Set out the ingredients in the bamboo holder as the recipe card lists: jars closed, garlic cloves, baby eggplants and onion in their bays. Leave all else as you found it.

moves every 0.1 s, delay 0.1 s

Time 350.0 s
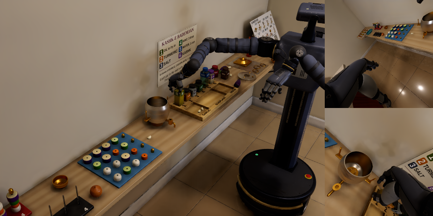C533 R524751688505600507416500554017t515525624i515570625m507544574r490540566l478539560e575703746 L633708607500600500586500552096t515512623i521394624m504394625r487393622l472396602e716704593

B538500500
B549500500
B556500500
B560500500
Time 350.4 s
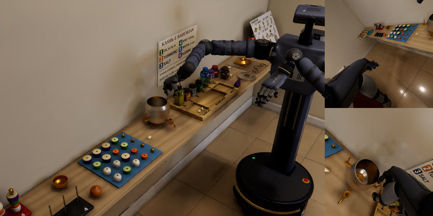C533 R514751676504600507416500554017t515525624i515570625m507544574r490540566l478539560e565703734 L624708595500600500586500552096t515512623i521394624m504394625r487393622l472396602e706704581

B561500500
B559500500
B554500500
B547500500
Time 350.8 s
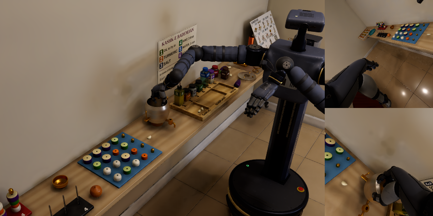C533 R498751655505600507416500554017t515525624i515570625m507544574r490540566l478539560e549703712 L607708573500600500586500552096t515512623i521394624m504394625r487393622l472396602e690704560

B536500500
B524500500
B511500500
hold
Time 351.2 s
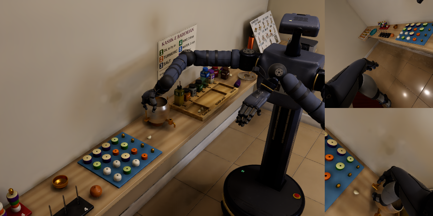C533 R487752641505600508416500554017t515525624i515570625m507544574r490540566l478539560e539703699 L596709559501600501586499552096t515512623i521394624m504394625r487393622l472396602e680704546

hold
hold
hold
hold
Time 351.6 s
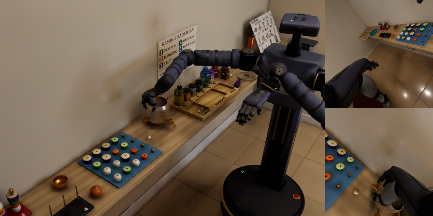C533 R488751641505600507416500554017t515525624i515570625m507544574r490540566l478539560e539703699 L597708560500600500586500552096t515512623i521394624m504394625r487393622l472396602e680704546

hold
hold
R501510500
R500523499
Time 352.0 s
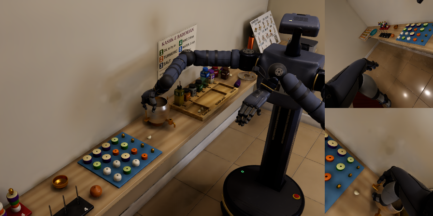C533 R488751641505600507416500554017t515525624i515570625m507544574r490540566l478539560e539703699 L597708560500600500586500552096t515512623i521394624m504394625r487393622l472396602e680704546

R499533498
R499538498
R500540499
R500540499
